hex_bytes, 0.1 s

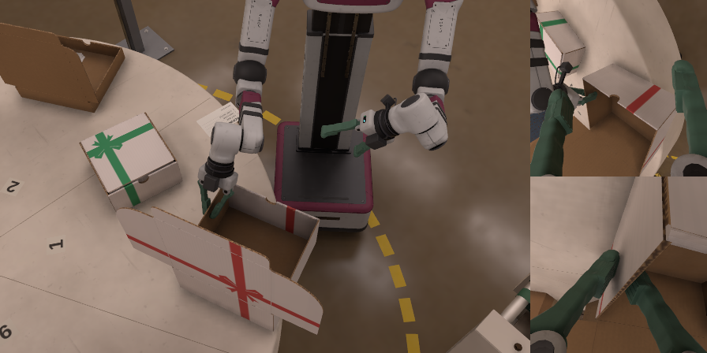R -148 1166 625, -22 87 -45, 90 0 -43, 2. L 172 1028 738, -65 74 18, 74 67 -2, 100. Camera 1272, -1 85 53, 100 1 0

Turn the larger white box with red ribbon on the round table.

7BD8368197A580075DFEB800800800800800800000
